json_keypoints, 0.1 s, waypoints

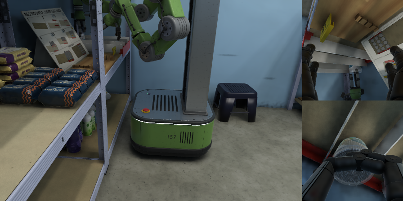R 637 -386 568, 0 0 -100, -55 83 0, 0, tips 18 28 96, 18 -2 119, -18 49 147, -18 -49 147. L 392 -85 610, 46 -43 -78, 79 59 13, 126, tips 18 74 147, 18 -74 147, -18 -74 147, -18 74 147. Base. Camera 68 1320 817, 4 -92 -39, -100 -5 3
{"right": {"points": [637.0, -385.8, 688.4, 642.4, -393.9, 568.4, 631.4, -377.2, 568.5], "thumb": [18.4, 28.1, 96.0], "index": [18.4, -2.1, 118.6], "middle": [-18.4, 48.7, 147.1], "ring": [-18.4, -49.2, 147.0]}, "left": {"points": [337.7, -32.8, 703.5, 450.3, -41.5, 620.0, 334.2, -128.1, 600.3], "thumb": [18.4, 74.0, 146.5], "index": [18.4, -74.1, 146.7], "middle": [-18.4, -74.0, 146.9], "ring": [-18.4, 73.5, 147.1]}, "base": [0.0, 0.0, 0.000]}

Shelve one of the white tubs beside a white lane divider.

{"right": {"points": [638.2, -385.7, 682.2, 644.0, -393.9, 562.2, 633.0, -377.2, 562.2], "thumb": [18.4, 29.3, 103.3], "index": [18.4, -11.6, 109.8], "middle": [-18.4, 32.4, 146.6], "ring": [-18.4, -32.9, 146.7]}, "left": {"points": [337.6, -32.9, 703.5, 450.2, -41.3, 619.9, 334.4, -128.2, 600.3], "index": [18.4, -73.8, 146.8], "middle": [-18.4, -73.4, 146.9], "ring": [-18.4, 74.4, 147.2]}, "base": [0.3, 0.0, 0.000]}
